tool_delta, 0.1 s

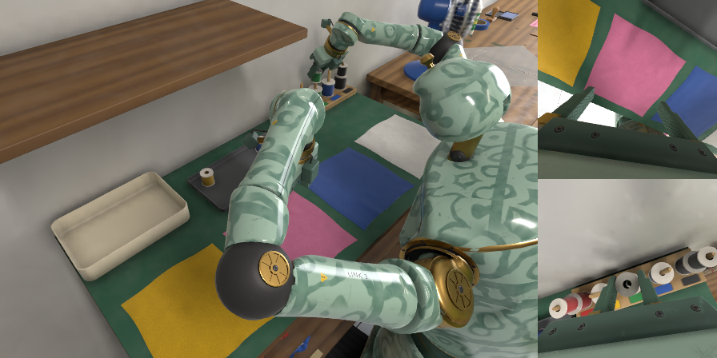R 155 551 1091, -32 84 44, 81 0 59, 35. L 45 530 494, 0 100 0, 53 0 85, 110. Base. Camera 1480, 0 69 72, 100 0 0

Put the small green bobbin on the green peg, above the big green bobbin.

R496500506500500500496 L500500500 B500500500
